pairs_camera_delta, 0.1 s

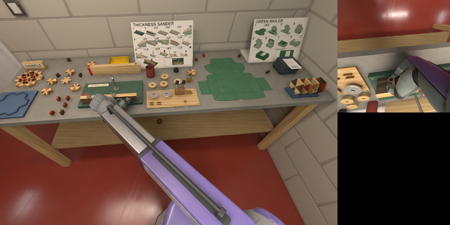R -237 -66 910, 52 -49 70, -41 58 71, 3, tips 15 31 122, 16 63 122, 7 36 87, -9 31 78, -18 32 70. Base. Camera 729, 0 -60 -80

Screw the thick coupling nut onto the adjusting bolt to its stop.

position x=+0 y=+0 z=+0 rotation rx=-0.3 ry=-2.4 rz=+1.8 grip=-3 thumb thumb_x=+0 thumb_y=+3 thumb_z=-1 index index_x=+0 index_y=-2 index_z=+0 middle middle_x=+0 middle_y=+0 middle_z=+0 ring ring_x=+0 ring_y=+0 ring_z=-1 little little_x=+0 little_y=+0 little_z=+1
